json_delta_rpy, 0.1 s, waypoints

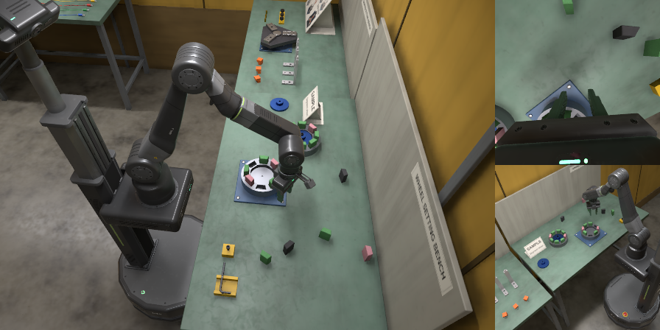R 550 -20 973, 0 1 -100, -53 -85 0, 40. Base. Camera 508 -704 1949, -8 63 -77, 99 13 0

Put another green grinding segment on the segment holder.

{"arm": {"position": {"x": 83.6, "y": -48.2, "z": -12.0}, "rotation": {"roll": -0.6, "pitch": -0.2, "yaw": 6.5}}, "base": {"forward": -0.1, "left": -0.1, "turn_left": 0.0}}
